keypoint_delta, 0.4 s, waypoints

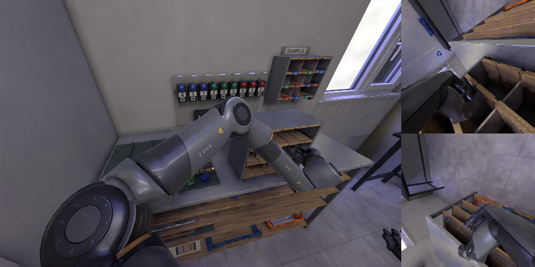R 626 472 178, 24 -12 96, 30 95 4, 40, tips 17 19 123, 26 75 125, 6 75 125, -15 75 121. L 422 395 477, -23 14 96, -95 -26 -19, 13, tips 17 -32 123, 25 -61 125, 6 -62 125, -13 -40 66. Base. Head 44 33. Camera 548, 0 54 84, 100 0 0

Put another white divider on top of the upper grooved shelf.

R500498500501505501498496500t500501501i500500500m500500500r500500500 L516498431496499499504502500t500500500i500500500m500500500r500500500 B500500500
